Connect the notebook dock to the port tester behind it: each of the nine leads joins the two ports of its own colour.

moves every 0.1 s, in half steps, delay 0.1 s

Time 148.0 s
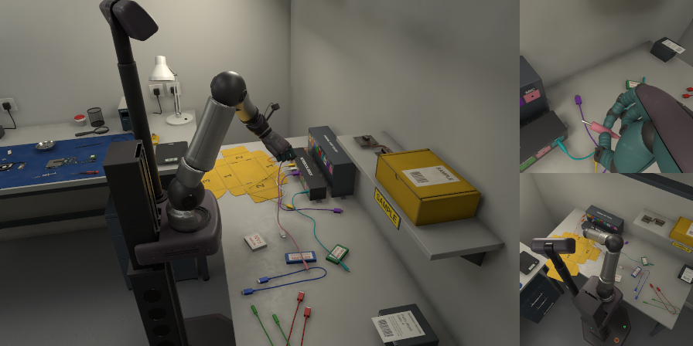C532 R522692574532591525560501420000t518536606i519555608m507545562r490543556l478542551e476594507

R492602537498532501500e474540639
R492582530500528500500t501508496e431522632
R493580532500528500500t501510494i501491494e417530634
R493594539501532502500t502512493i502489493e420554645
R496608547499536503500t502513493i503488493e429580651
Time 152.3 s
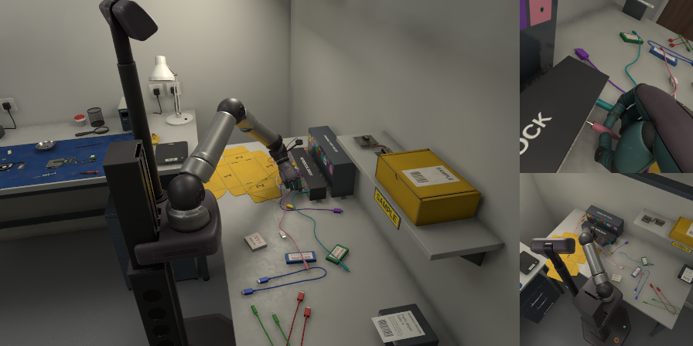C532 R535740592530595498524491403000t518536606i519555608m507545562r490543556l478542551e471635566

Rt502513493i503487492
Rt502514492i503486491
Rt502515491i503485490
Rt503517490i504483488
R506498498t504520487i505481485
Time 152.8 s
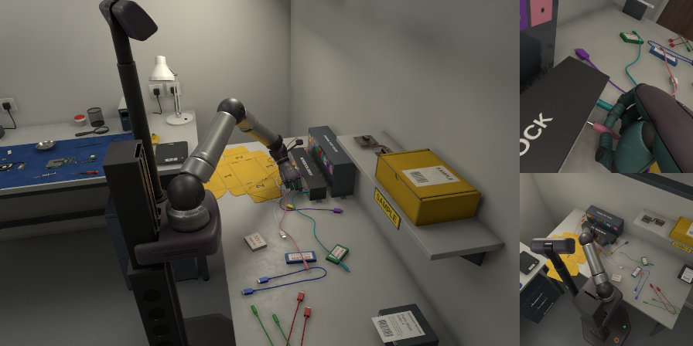C532 R536740592530595498524491403000t517536606i519555608m507545562r490543556l478542551e471636566

R508496502i505480485
R513498501i505480485
R513498501
R517498503
R519496504
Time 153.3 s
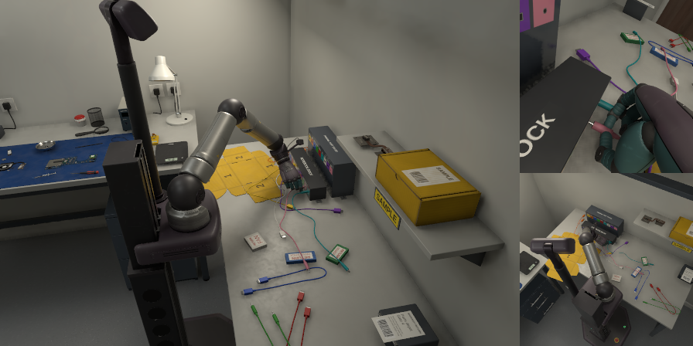C532 R536740592530595498524491403000t517537606i519555608m507545562r490543556l478542551e471636566

R523496506
R526496506
R526498506
R525498505502498499500
hold
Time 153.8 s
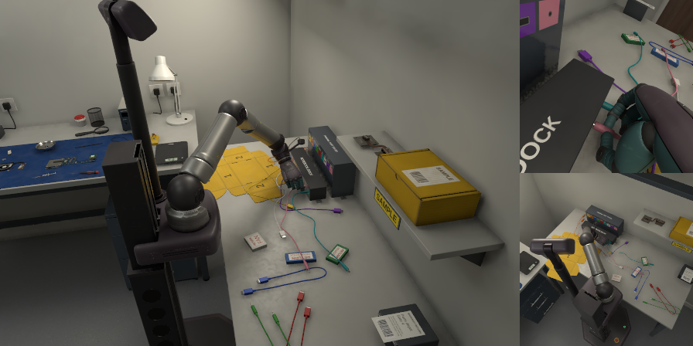C532 R538739593530595498523491403000t516537605i519556608m507545562r490543556l478542551e472637566

hold
hold
R511500502
R506500501
R499500498
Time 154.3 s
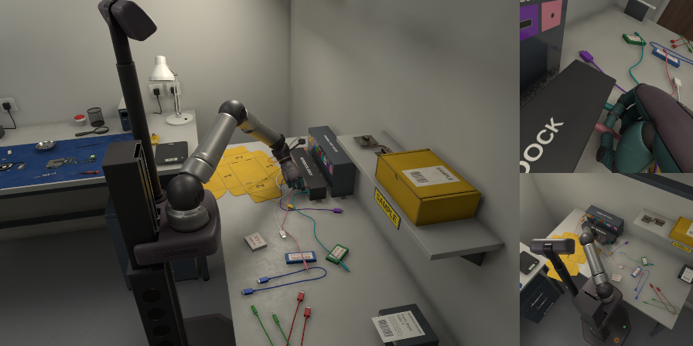C532 R538739593530595498523491403000t516537605i519556608m507545562r490543556l478542551e472637566

R496500498t503515491i504484489
R496500498t501506497i501494497
R496500498t499499500i500501500
Rt499497500i499503500
Rt499496501i499503500
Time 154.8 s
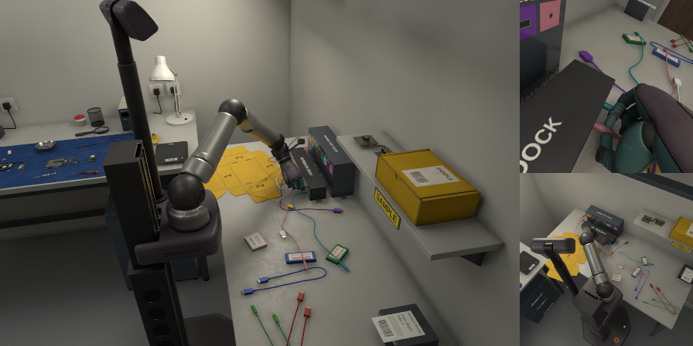C532 R538739593531595499524491403000t517536605i518557608m507545562r490543556l478542551e472636566

Ri500502500
R498498497t500499500
R496490498t500502499
R495482496
R485470496503502501500
R473460492504504499500t501500500i500502500m500499504r500499504l500499503
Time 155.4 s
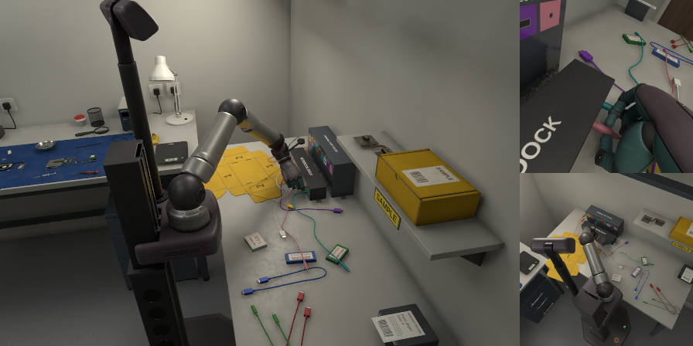C532 R538739593531595499524491403003t516534605i518559608m507545562r490543556l478542551e471636566

R453456488511506498500t501499501m500498507
R439456486513508498500m500499508r500498507l501498506
R439464486515510497500m500500506l500499503
R450474488m500500505r500501503
R468484493507506500500r500500502l500500502
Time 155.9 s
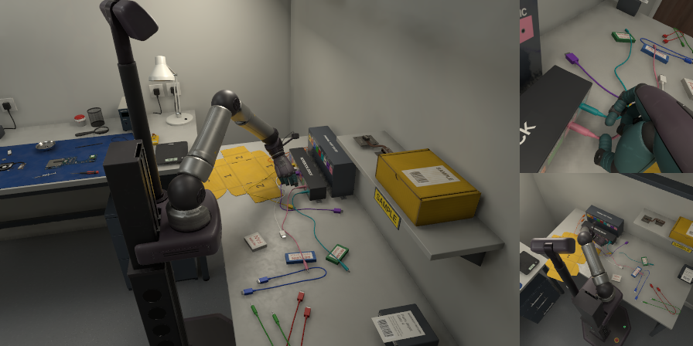C532 R530731591532595504520497402004t517534606i518561608m507543571r490541563l478540556e466626562

Rr500500502
Ri500499500
R498498497r500499501l501500502
Rr500499501
hold
R499498496i500501500
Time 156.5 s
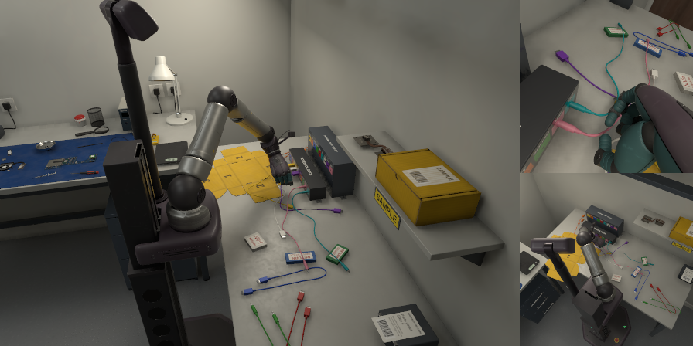C532 R526729591532595506518500402004t517533606i518560608m507543574r490540566l479540559e464622561

R498498487500496500500l500499500
R495500472500492500500t501499500e498482487
R491500445502484499500e493466476
R489502420502478499500t500498500i499501500e488452465
R486502391500470500500e478440454
R484504370499464498500t500498500i500502499e473436450
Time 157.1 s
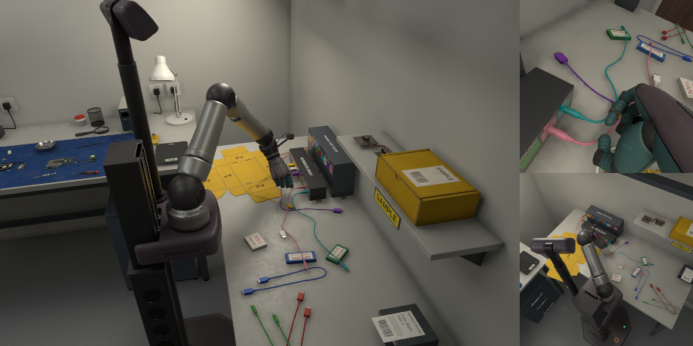C532 R525730584532595508524500403005t518532606i518562608m507543574r490540566l479539559e463618558

R481504360499460498500e459440455
R481504355500458500500t500498500i500502500e438452470
R481506355500458500500e417470492
R480506354498460501500e401492515
R480506354498460501500e387524544
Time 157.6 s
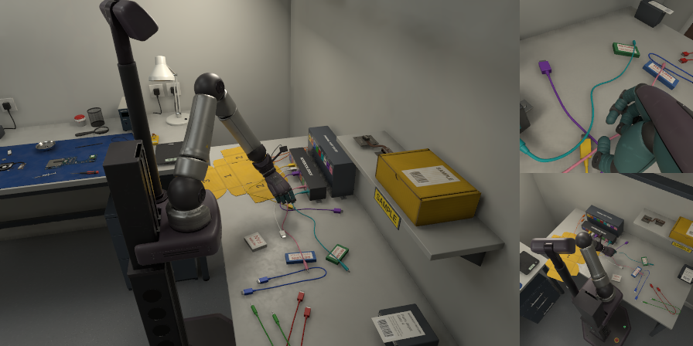C532 R523731559529594516549500413009t518530606i518564608m507543574r490540566l479539559e454607550

R478504355499460503500e370570579
R480504354501460502500
R481498355502460499500e397680626
R484494356503458498500e460710622
R488492358502456496500e545716600
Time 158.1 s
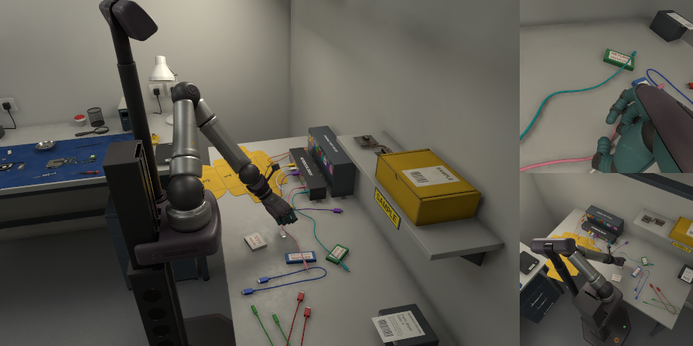C532 R518733530522595522570501429009t517530606i518564608m507543574r490540566l479539559e432622566

R489494357502456496500e635706570
R488496358501456497500e712686527
R486500359502456499500e772662476
R484502363502458499500e796640418
R483502366502458499500e791622366
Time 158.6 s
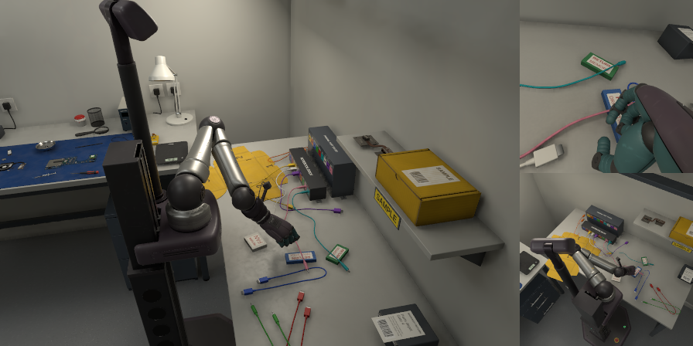C532 R516733503515595528587500452009t517530606i518564608m507543574r490540566l479539559e456661579

R483504366502460499500e763610322
R482504364503460501500e733574289
R481506363503460501500e699528267
R481504360503458501500e662482255
R481504360502458499500e622454256
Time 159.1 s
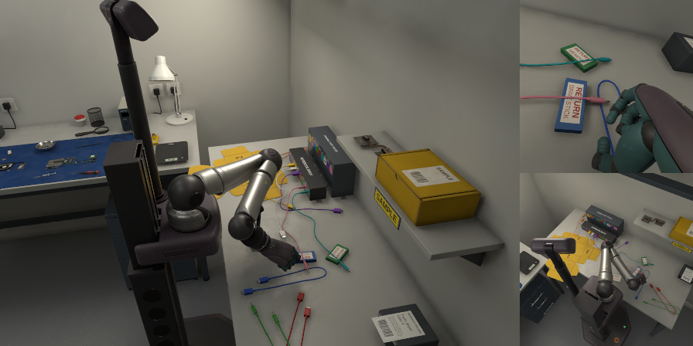C532 R513734477507595531597500477009t517530606i518564608m507543574r490540566l479539559e507680547

R482504357502458499500e587440263
R481508355502458499500
R480508354500458500500
R481510355500458500500
R481510363500460500500e487396312
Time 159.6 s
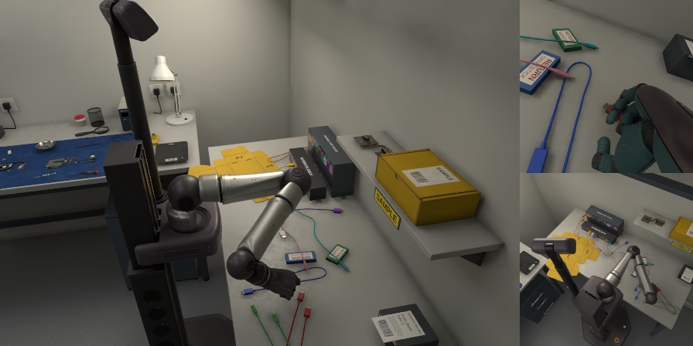C532 R509735449498594533600500505009t517530606i518564608m507543574r490540566l479539559e525673502

R483508376500464500500e473376327
R487504400499470498500e468382365
R490500425497478499500e471440408
R496500455497486499500e481472448
hold
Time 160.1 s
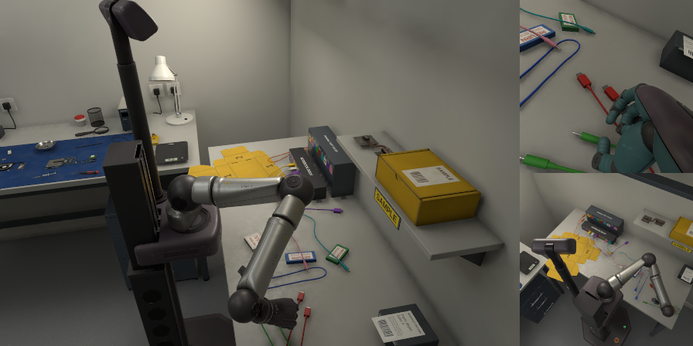C532 R506737426491594532596500528009t517530606i518564608m507543574r490540566l479539559e521658471

R497500492
hold
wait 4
R498498504
hold
hold
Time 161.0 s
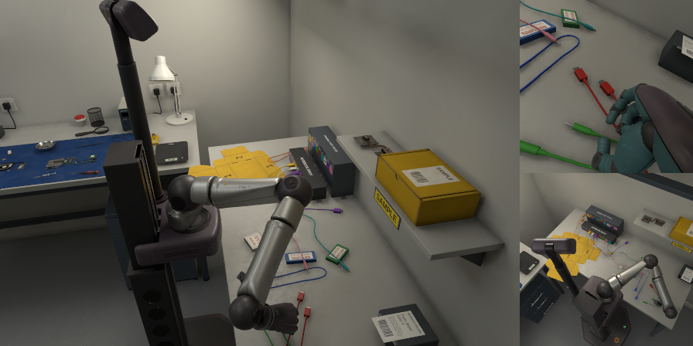C532 R506737423490594531595500531009t517530606i518564608m507543574r490540566l479539559e520656468

hold
R498500504
R497506509500498500500e499494503
R495514518e498490501
R493524529500494500500e497480502
R490532536500494500500e496476501
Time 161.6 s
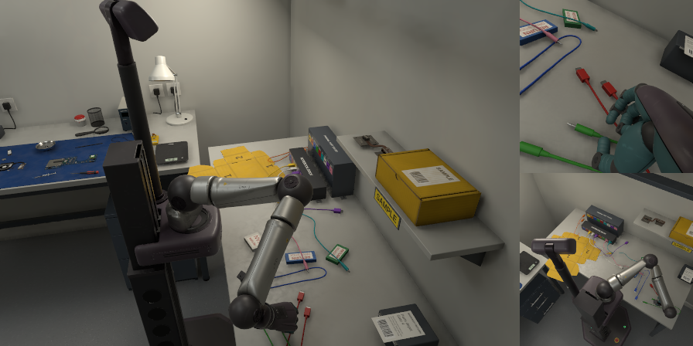C532 R506738425489594531595500532009t517530606i518564608m507543574r490540566l479539559e520655469

R492536530500494500500e494478495
R493534522500496500500e493486490
R497528509
R498520504
R498512501
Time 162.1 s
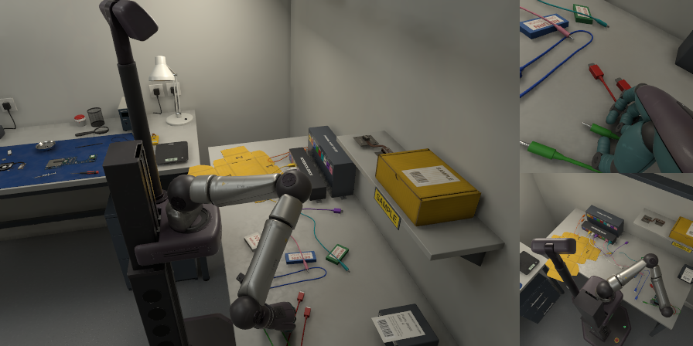C532 R505744430488594531594500535009t517530606i518564608m507543574r490540566l479539559e519652468

hold
hold
Rt500505500i500495500
hold
hold
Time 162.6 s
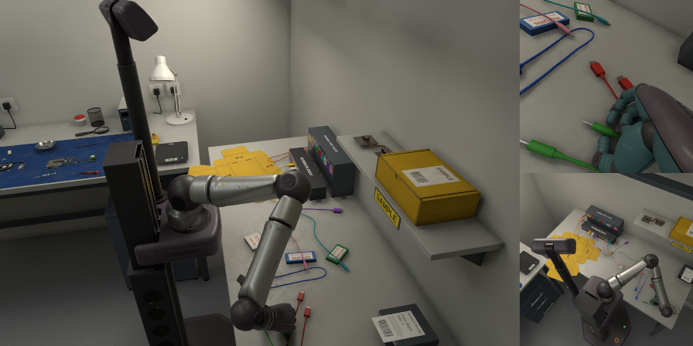C532 R505745430488594531594500535006t518531606i518562607m507543574r490540566l479539559e519652467

Ri501496501
Ri500496501
Rt499501501i500496501
Rt500500499i500498499
Rt500507496i501494496m500500498r500501498l500501498
